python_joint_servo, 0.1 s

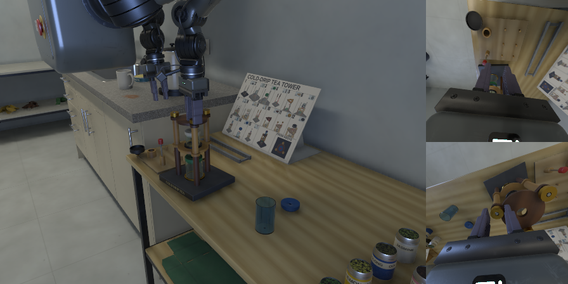R joints 115 9 -123 137 -53 -2 -146, 263 -66 1009, 0 0 -100, 8 100 0, 34. L joints 108 64 -124 141 -63 -5 67, 294 236 1006, -1 -17 -98, 100 -9 0, 28. Torso joints 499. Base. Camera -192 -880 1312, 50 78 -38, 84 -55 -2
right.servo_j([2.001, 0.160, -2.148, 2.385, -0.924, -0.043, -2.542])
right.gripper.move(0.034)
left.servo_j([1.884, 1.122, -2.170, 2.458, -1.101, -0.088, 1.165])
left.gripper.move(0.028)
torso.move(0.499)
base.move(0.000, 0.000, 0.000)

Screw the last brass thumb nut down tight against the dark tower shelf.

right.servo_j([2.010, 0.154, -2.156, 2.385, -0.913, -0.039, -2.792])
right.gripper.move(0.017)
